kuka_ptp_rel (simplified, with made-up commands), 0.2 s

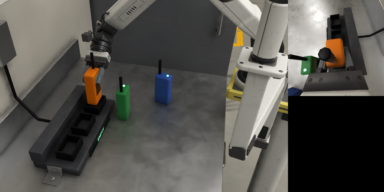R joints -10 44 91 -115 -68 -130, 579 240 147, -15 83 -54, 98 18 0, 34. Camera 111 872 674, 33 -72 -61, -91 -42 0

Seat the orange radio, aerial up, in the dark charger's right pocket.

PTP_REL {A1 -0.05, A2 1.95, A3 -0.11, A4 0.72, A5 0.80, A6 -1.79}
GRIP(0.2)
